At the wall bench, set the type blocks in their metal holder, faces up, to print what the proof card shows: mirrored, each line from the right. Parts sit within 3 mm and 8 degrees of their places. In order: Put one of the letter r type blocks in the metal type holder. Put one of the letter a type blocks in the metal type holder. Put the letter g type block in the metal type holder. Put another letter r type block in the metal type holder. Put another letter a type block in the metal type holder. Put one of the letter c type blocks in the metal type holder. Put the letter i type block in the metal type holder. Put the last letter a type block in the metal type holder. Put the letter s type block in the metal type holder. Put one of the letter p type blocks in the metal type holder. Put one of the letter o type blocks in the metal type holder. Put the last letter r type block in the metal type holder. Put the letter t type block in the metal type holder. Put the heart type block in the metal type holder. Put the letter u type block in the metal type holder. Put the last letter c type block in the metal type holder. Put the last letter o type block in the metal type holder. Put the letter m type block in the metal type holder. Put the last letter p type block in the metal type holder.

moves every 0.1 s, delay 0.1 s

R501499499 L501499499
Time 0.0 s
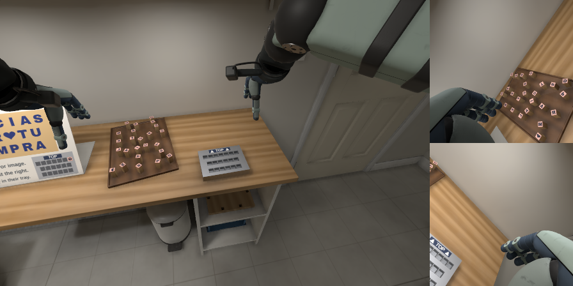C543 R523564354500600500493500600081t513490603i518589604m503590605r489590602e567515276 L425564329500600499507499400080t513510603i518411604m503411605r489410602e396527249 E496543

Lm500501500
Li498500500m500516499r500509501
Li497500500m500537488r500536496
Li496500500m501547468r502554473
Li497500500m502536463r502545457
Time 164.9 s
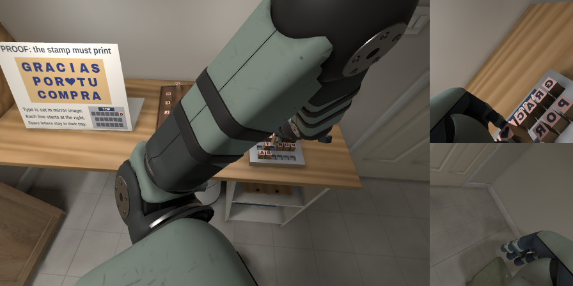C554 R618594207500600500598500521081t513490603i518589604m503590605r489590602e577539141 L548622344500600501495501400004t513472605i513448605m506462553r492464546e521515290 E558554

L499516499e512513509
L499517500e511512511
L498515501e508511511
L498511501e505508511
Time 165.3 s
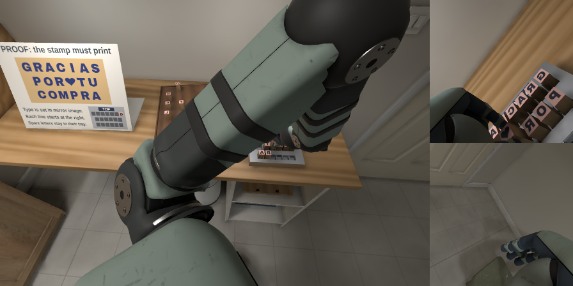C554 R618594207500600500598500521081t513490603i518589604m503590605r489590602e577539141 L548628344498600504497504400004t513472605i513448605m506462553r492464546e525519294 E558554

L499509500e503507511
L499507500e503506509
L499506500e503505506
L499504500
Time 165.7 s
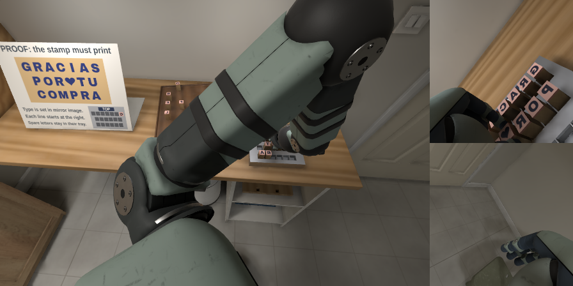C554 R618594207500600500598500521081t513490603i518589604m503590605r489590602e577539141 L548632344499600504497504400004t513472605i513448605m506462553r492464546e526522298 E558554

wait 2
Lt502488496i502513496
Lt501495499i501505499
Lt500501500i500499500
hold
Li500499500
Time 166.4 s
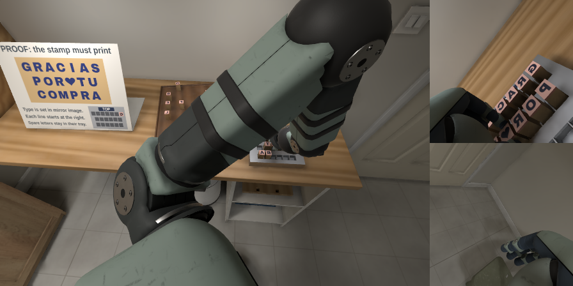C554 R618594207500600500598500521081t513490603i518589604m503590605r489590602e577539141 L548633344498600504497504400006t513473605i513446606m506462553r492464546e527523298 E558554

Lt500501500
L498500500t500502500i500498500
Lt500504500i500496500
hold
Lt500503500i500499500m500501504r500501504
Li500501500m500501506r500501505
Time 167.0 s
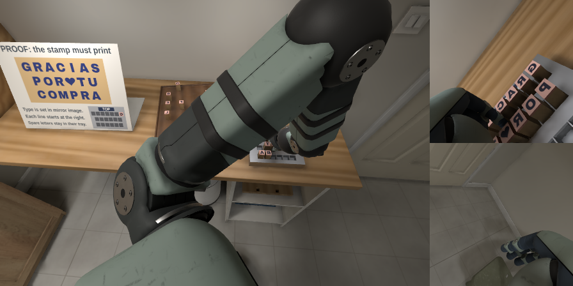C554 R618594207500600500598500521081t513490603i518589604m503590605r489590602e577539141 L548633344498600504497504400012t513477605i513442606m506462553r492464546e527523298 E558554

L499499501
Lm500500504r500501504
L499494501m500501503r500501504
L499488501m499500502
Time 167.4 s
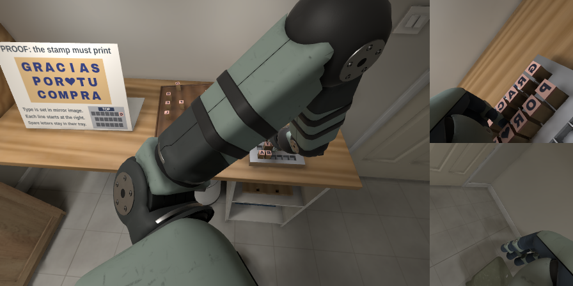C554 R618594207500600500598500521081t513490603i518589604m503590605r489590602e577539141 L548632344498600504497504400012t512478605i513443606m506463559r492466552e526522298 E558554

L498481500m499500502r500500502
L497476500
L492478505r500500501
L486484513500499500500
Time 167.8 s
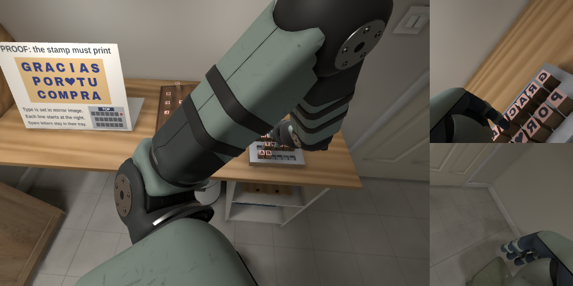C554 R618594207500600500598500521081t513490603i518589604m503590605r489590602e577539141 L548624344499600504496504400012t512478605i513443606m505464562r492466555e520516296 E558554

L476492523500497500500
L467497531499496500500
L459499538499495499500
L454500542500495499500
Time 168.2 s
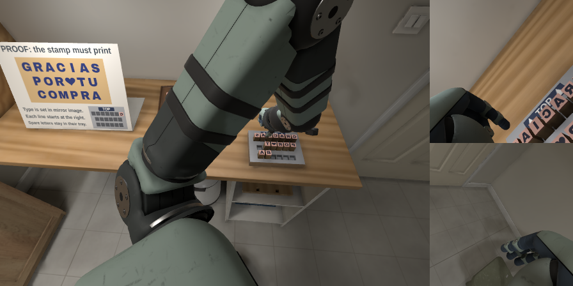C554 R618594207500600500598500521081t513490603i518589604m503590605r489590602e577539141 L539621352498600503500503400012t512478605i513443606m505464562r492466555e515514302 E558554

L451500543500494500500
L451499543500494500500
L452499544500495500500
L452500544500495500500
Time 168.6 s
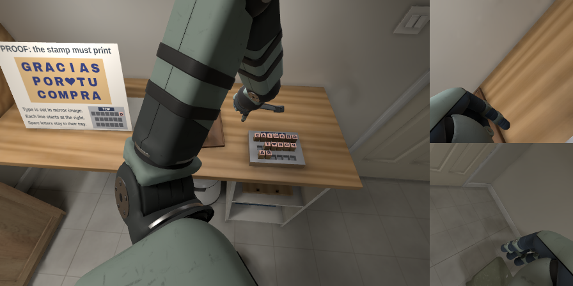C554 R618594207500600500598500521081t513490603i518589604m503590605r489590602e577539141 L517621372499600502509503400012t512478605i513443606m505464562r492466555e499514318 E558554

L452500543500494500500
L452500543500494499500
L453500543500495499500
L452501543500495500500
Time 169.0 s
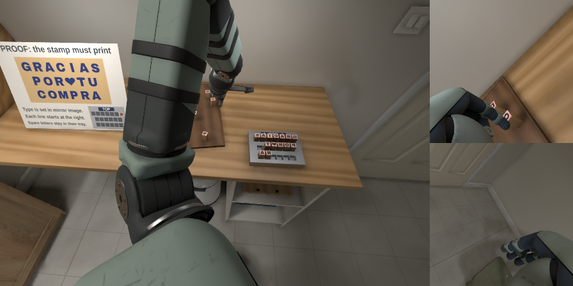C554 R619594207500600500598500521081t513490603i518589604m503590605r489590602e578539141 L498622390499600502517502401012t512478605i513443606m505464562r492466555e485517327 E558554

L452501543500494500500
L453502542499494500500
L453503542499495500500
L453504542500495500500
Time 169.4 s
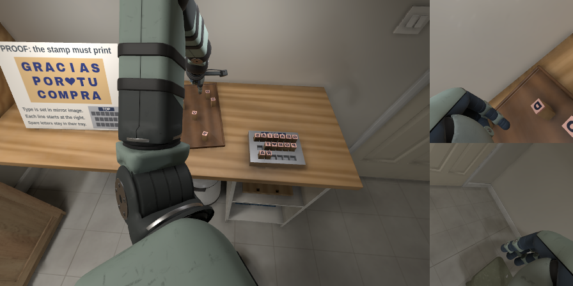C554 R619594207500600500598500521081t513490603i518589604m503590605r489590602e578539141 L480623405499600500524500403012t512478605i513443606m505464562r492466555e478522334 E558554

L456505539501495499500
L462507533501495499500
L471509524500496500500
L481511516
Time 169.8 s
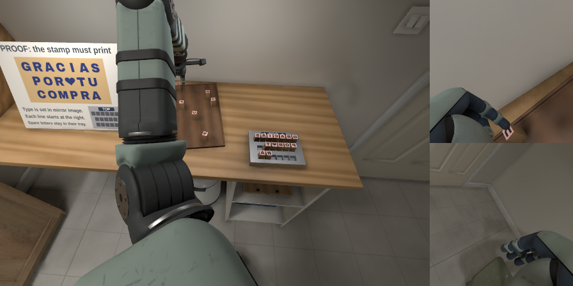C554 R619594207500600500598500521081t513490603i518589604m503590605r489590602e578539140 L461626423500600500531500405012t512478605i513443606m505464562r492466555e469535343 E558554

L490508508
hold
hold
L500498498
